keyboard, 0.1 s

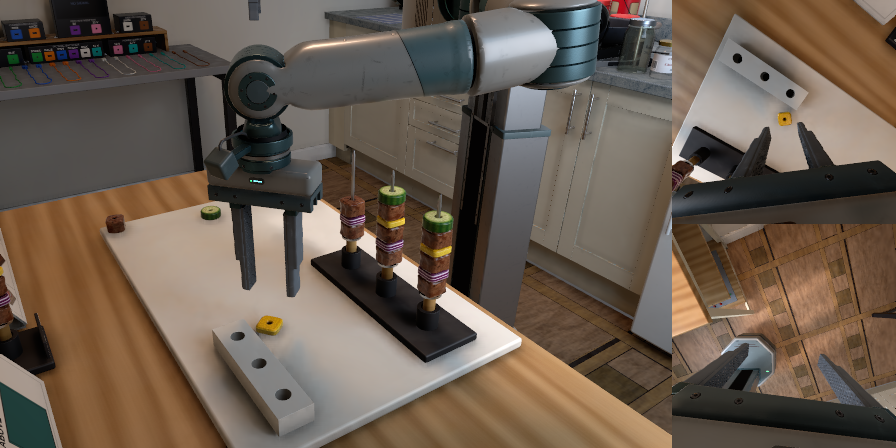R -214 202 1632, 0 100 0, -8 0 100, 128. L -80 409 632, 1 100 1, -96 1 27, 50. Base. Camera 496, 1 46 89, 100 -1 0

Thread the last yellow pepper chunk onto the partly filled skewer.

L> f1
